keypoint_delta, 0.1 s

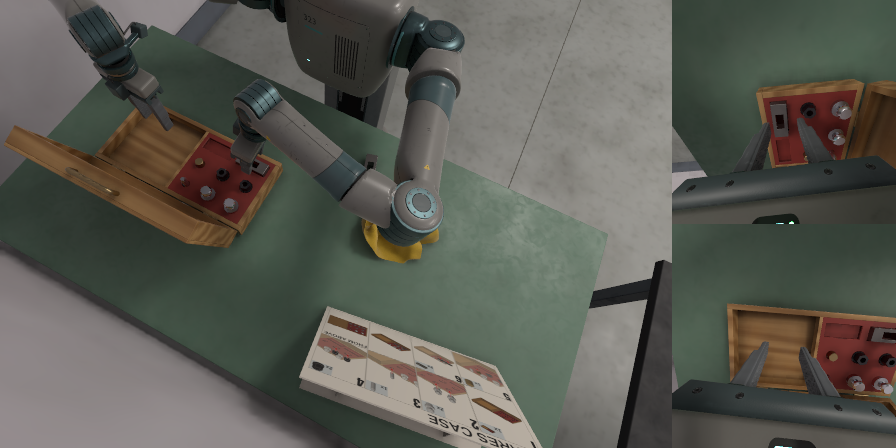R -417 779 550, -1 100 0, 86 1 -51, 57. L -177 803 453, -22 97 11, -41 1 -91, 50. Base. Camera 900, 4 94 33, 100 -4 0

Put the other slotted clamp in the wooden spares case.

R580506469491501491510500509 L523477463527505489489501491 B500500500
